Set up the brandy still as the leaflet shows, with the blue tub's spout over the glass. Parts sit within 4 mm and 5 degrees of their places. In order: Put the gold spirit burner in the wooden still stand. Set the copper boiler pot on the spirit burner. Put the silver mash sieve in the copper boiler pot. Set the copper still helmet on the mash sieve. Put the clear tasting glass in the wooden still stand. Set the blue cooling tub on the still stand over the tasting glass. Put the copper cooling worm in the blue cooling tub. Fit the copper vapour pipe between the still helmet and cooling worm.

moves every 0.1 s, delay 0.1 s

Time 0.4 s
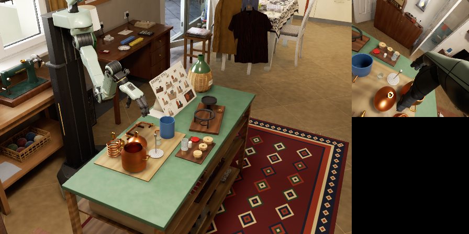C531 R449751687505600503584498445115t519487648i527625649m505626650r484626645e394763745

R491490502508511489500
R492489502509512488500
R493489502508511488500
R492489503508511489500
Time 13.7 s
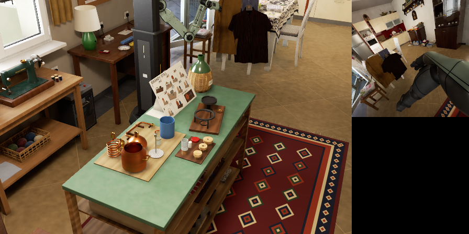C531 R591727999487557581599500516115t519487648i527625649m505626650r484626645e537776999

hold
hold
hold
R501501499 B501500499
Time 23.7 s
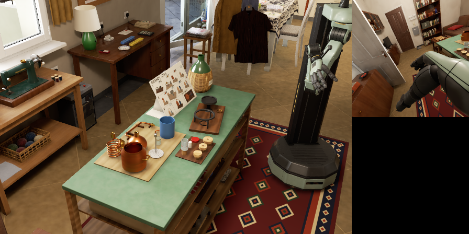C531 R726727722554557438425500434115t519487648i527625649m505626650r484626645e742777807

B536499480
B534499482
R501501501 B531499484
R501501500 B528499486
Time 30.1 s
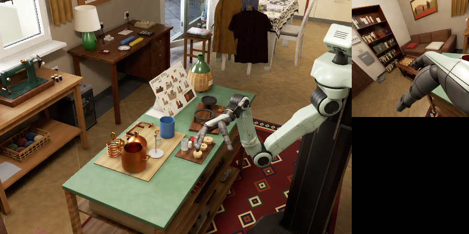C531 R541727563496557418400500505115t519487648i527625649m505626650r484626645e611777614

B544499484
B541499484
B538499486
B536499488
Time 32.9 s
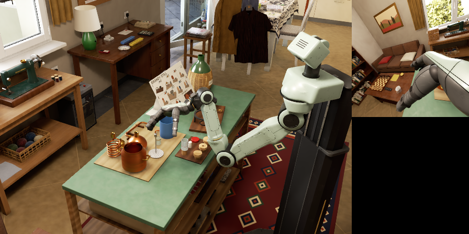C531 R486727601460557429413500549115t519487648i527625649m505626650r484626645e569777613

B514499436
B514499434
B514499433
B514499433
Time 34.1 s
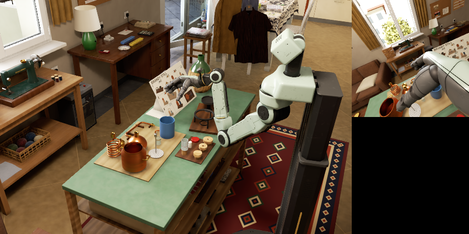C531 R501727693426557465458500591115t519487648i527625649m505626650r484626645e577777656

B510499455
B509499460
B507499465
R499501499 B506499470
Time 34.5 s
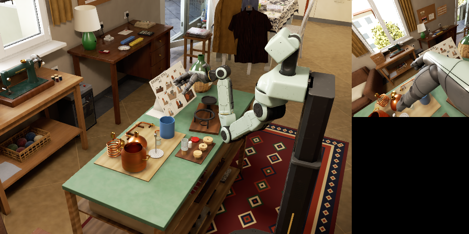C531 R510727708422557474468500595115t519487648i527625649m505626650r484626645e580777662

B505499475
B504499482
B502499487
R499501499
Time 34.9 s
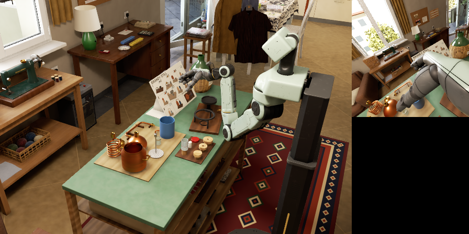C531 R516727717421557479475500597115t519487648i527625649m505626650r484626645e583777666

hold
hold
hold
B500500500
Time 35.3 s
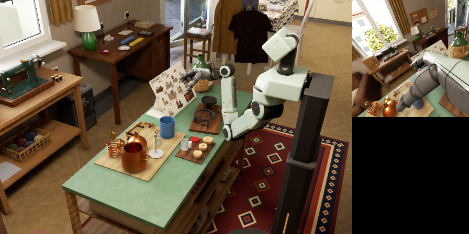C531 R517727717421557480475500597115t519487648i527625649m505626650r484626645e584777666

Rm500498500
Ri497500500m500477498r500488501
Ri495500500m501448482r500451492
Ri493500499m502435455r501429465
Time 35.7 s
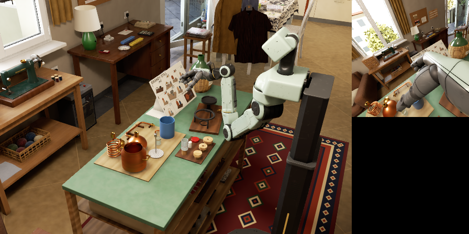C531 R516727717421557480475500597113t519487648i526625649m505612649r484619646e584777666

Rm502451449r503438437
Rm502478463r502470443
hold
Rm500498492
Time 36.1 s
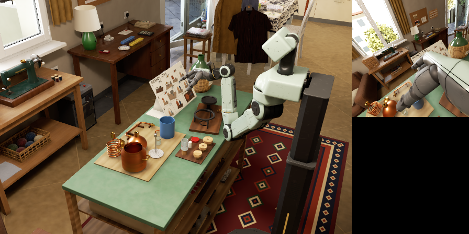C531 R516727717421557480476500597081t520487647i520621650m508553596r486548582e584777666

Ri499500500m500500494
R492505498501498498500t500503501i500497500
R480510495504496496500t500507501i500494500
R468516493506494493500t500510501i500491500
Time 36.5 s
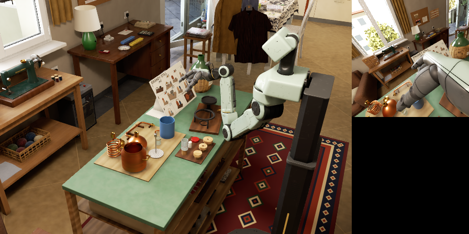C531 R514728716422559479473499596078t520488648i520618650m508553590r486548580e583777666

R458521491508493491500t500511501i500490500
R453523489509492490500t500511500i500490500
R452524488510491489500t500511500i500489500
R452523489510491490500t500510500i500489500
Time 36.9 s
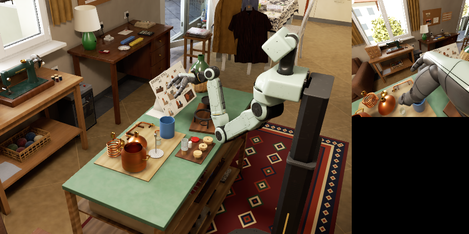C531 R496738712434572478461493592058t520502649i520606650m508553590r486548580e573777662

R452524489509491490500t500510500i500489500
R452524488509492490500t500510500i500489500
R451524488510492490500t500509500i500489500
R451524488510491490500t500509500i500489500
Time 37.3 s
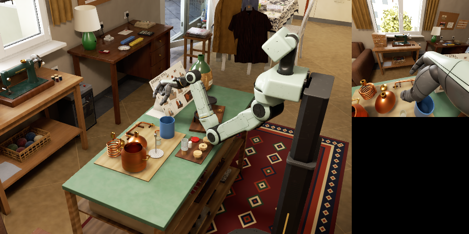C531 R475749707450585481447488584039t520514649i520592650m508553590r486548580e560774656

R452524488510491490500t500510500i500495500
R452524488510492490500t500510500i500494500
R451524488510492490500t500506500i500499500
R451524488510491490500t500506499i501488498m500500499r500500498
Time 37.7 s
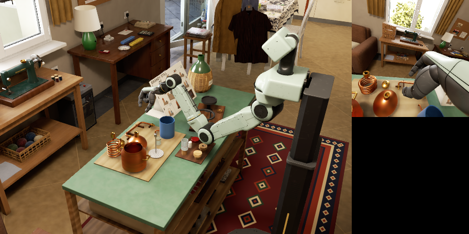C531 R454760703468594487433487573024t520526649i520584650m508553590r486548580e548769651

R452524488510491490500t500501500i500498500m500499500r500500499
R454524488510492491500t500503500m500500501
R456522489509493492500t501510498i501494498m500500499
R461519491508493493500t500502500i500502500m500501500r500500501
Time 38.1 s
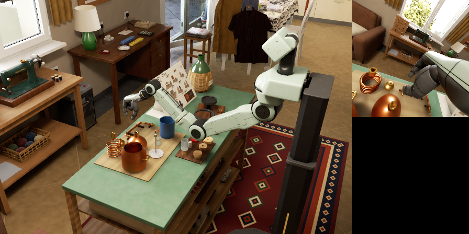C531 R433770698485599497422490562018t520529649i520580650m508552590r487548579e535760646

R469516492507494494500
R479511495505497497500m500500501
R490504498
R498501501501500501500
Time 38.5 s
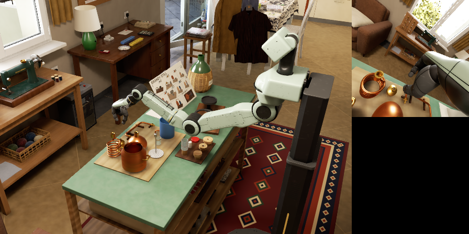C531 R422776695493600504417492555017t520531649i521581650m508553590r486548580e526750643

hold
hold
hold
hold
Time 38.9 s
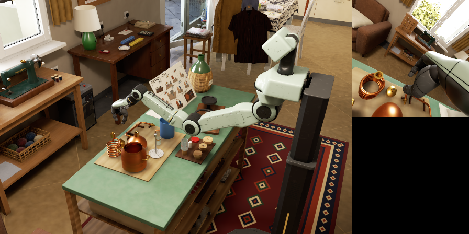C531 R421776695493600505417491555017t520531649i521581650m508553590r486548580e526750643

hold
hold
R501501500
R502500499
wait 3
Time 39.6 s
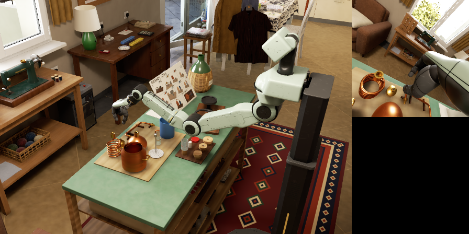C531 R422776695492600505417491555017t520531649i521581650m508553590r486548580e527751643

R499514501
R498529501
R498538501499500500500
R498540501
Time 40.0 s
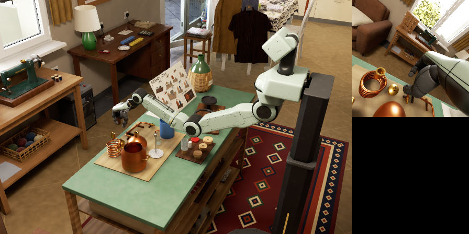C531 R421784695493600505417491555017t520531649i521581650m508553590r486548580e527752643

R498538501500500500500
R497536501
R497534502
R498532502
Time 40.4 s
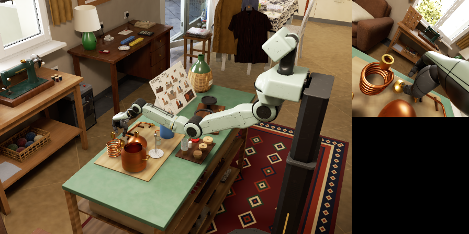C531 R420800696493600504417492555017t520530649i521581650m508553590r486548580e528754642

R499526501
R499519501
R499511500
hold
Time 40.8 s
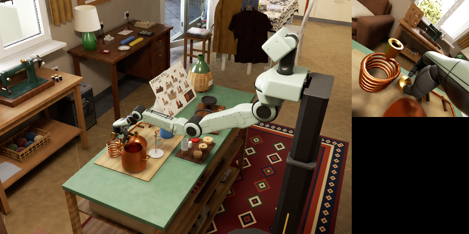C531 R420811696493600504417492555017t520530649i521581650m508553590r486548580e528754643

hold
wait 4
Rt500505500i500497500
Rt500506500i500496500
Ri500495500
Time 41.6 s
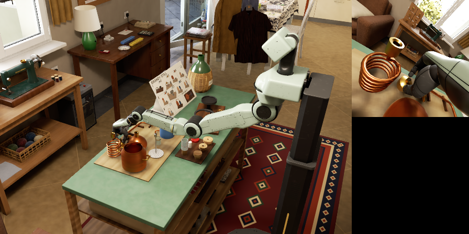C531 R420811696493600504417492555017t520531649i521581650m508553590r486548580e528754642

Rt499505500i500495500
Rt499500500i500495500
Rt500499500i501495500
Ri500495500
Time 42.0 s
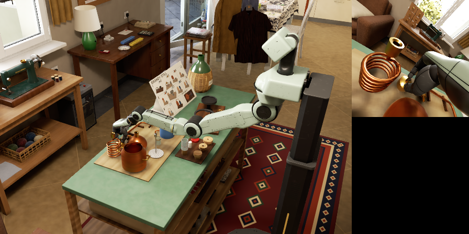C531 R420811696493600504417492555008t519537649i521575650m508552590r486548580e528754642

Rt500503499i500498499
Rt501509498i501494498m500500498r500500498
Rt501514496i502489496m500499496r500500496
hold
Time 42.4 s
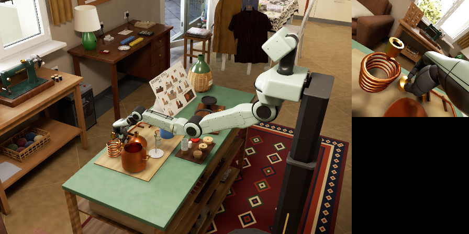C531 R420811696493600504417492555005t519538648i521572650m508553589r486548579e528754643

Rt501512497i502488496m500500496r500500496
Rm500500496r500500497
Ri502488496m500500496r500500497
Rm500500496r500501497
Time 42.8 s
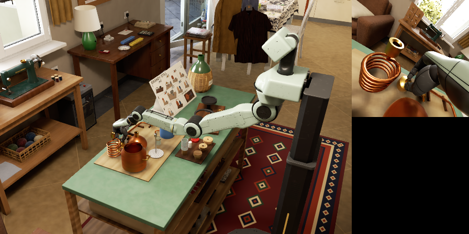C531 R420811696493600504417492555003t519540648i522572650m508552584r487549574e528754643

R500495501
R500485501t502512497m500500496r500501497
R500474500
R500466500500502500500m500500497r500501497
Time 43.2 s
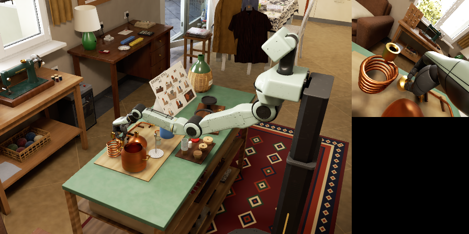C531 R420806696493600504417492555003t520540648i522571650m508552579r486550571e528754643

R505462502500503500500
R513460505500504500500m500501498r500501498
R525466511500505499500
R537477517500505499500
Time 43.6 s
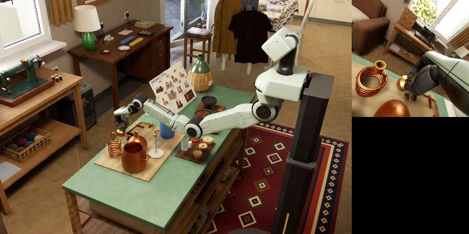C531 R424789698492600505420491559003t520540648i522571650m508553577r486551568e529755643

R544485520499505499500
R546488521499505499500
R546488521500505499500
R546489520500505499500
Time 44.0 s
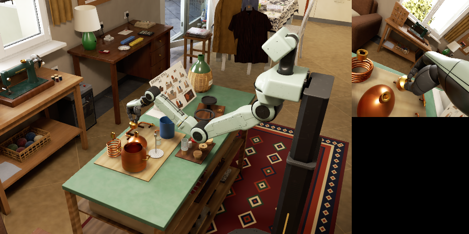C531 R443781707493600505425491565003t520540648i522571650m508553576r486551568e538763645

R546489520499505499500
R547490521499505499500
R547491522500504499500
R547493522500504499500
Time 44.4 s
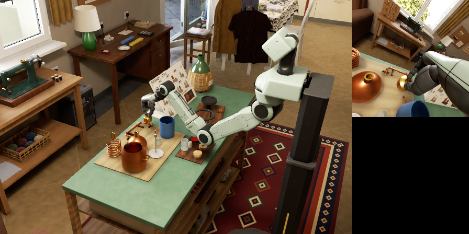C531 R464776715493600506430491571003t520540648i522571650m508553576r486551568e547770649

R547495522499505499500
R547497522499505499500
R547498522500505499500
R547501522500505499500
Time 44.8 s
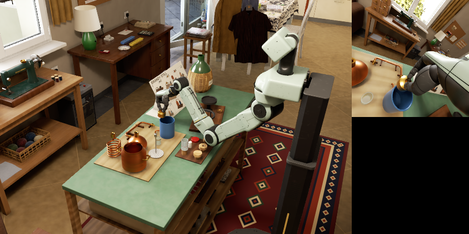C531 R485773725493600506435491576003t520540648i522571650m508553576r486551568e556774653

R547503522500505499500
R547504522500505499500
R547506522499505499500
R547508522500505499500
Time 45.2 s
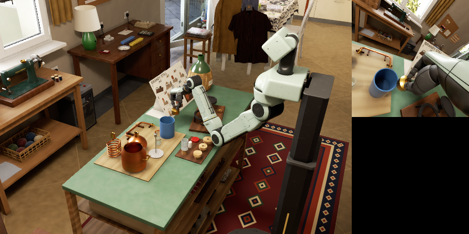C531 R506774734494600507441491580003t520540648i522571650m508553576r486551568e567778656

R546510522500505500500
R545511522500505500500
R545511522500505499500
R545512521500505499500
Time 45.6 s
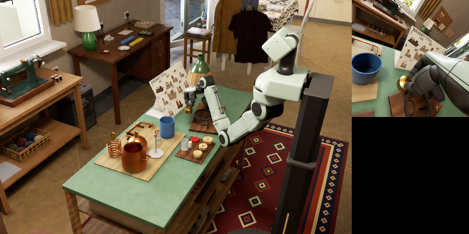C531 R527778744495600507447491585003t520540648i522571650m508553576r486551568e577781659

R544511521500505500500
R542511520500504500500
R536509517500504499500
R527507513
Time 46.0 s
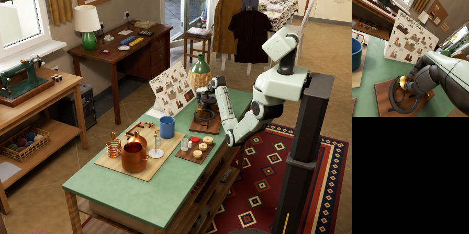C531 R546783753495600507453492588003t520540648i522571650m508553576r486551568e587782660

R517505508501502500500
hold
hold
R499500500500500499500
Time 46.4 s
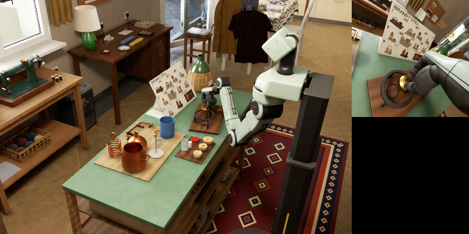C531 R552785756495600507455491589003t520540648i522571650m508553576r486551568e591783661

R500500500
hold
hold
hold
R499507500
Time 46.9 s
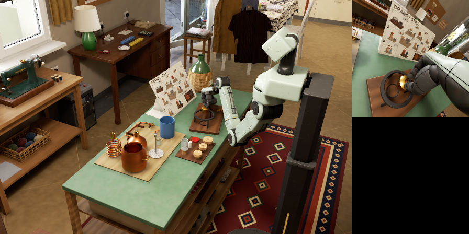C531 R552784756496600507455492589003t520540648i522571650m508553576r486551568e590783661

R498514500
R498518500
R499520500
R500523499
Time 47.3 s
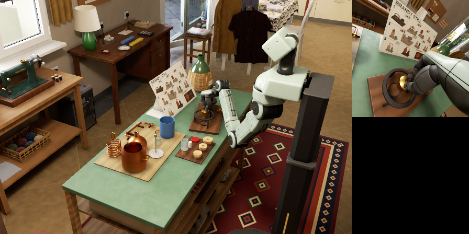C531 R552792756496600507455492589003t520540648i522571650m508553576r486551568e591785658

R500524499
R500524500
R500524500
R500519500
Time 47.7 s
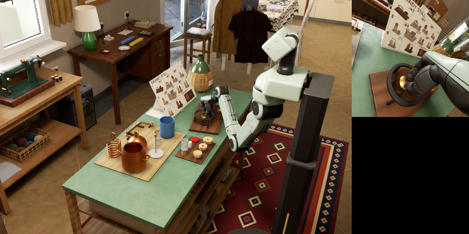C531 R552801756496600507455492589003t520540648i522571650m508553576r486551568e592787655

R500514500
R500511499
R500509500
hold
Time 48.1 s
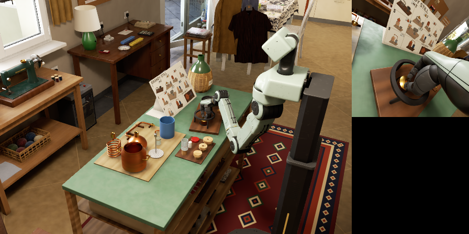C531 R552807756496600507455492589003t520540648i522571650m508553576r486551568e592789652

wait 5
R500502500
hold
hold
Rt501506498i501494498
Rt500499500i500499500
Ri500501500
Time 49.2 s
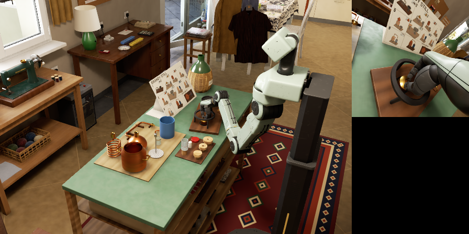C531 R552807756496600507455492589003t520540648i522572650m508553576r486551568e592789652

Rt500499500
Rt500499500i500500499
Rt500498500i500500499
Rt500494500i499504499m500500501r500500501
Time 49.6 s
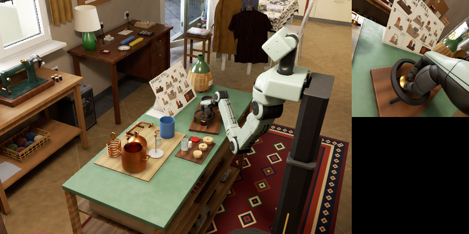C531 R552808756496600507455492589006t520538648i522574650m508553576r486551568e593789652

Rt500493500i499506500m500498504r500498506
Ri499506501m500499508r500499506
R500501500t500498501i500502501m500499506r500499507
Rr500499506
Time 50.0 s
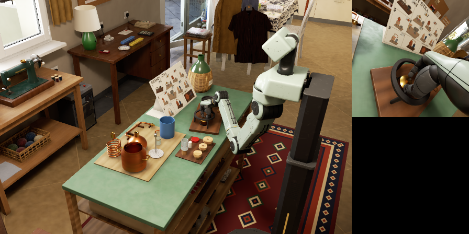C531 R552808756496600507455492589015t520532648i521581650m508552582r486549573e593789652

Rt500501500i500499500m500500503r500499505
Rt500501500r500499504
Rm500500503r500500502
Rm500500503
R500494500t500496500i499503500
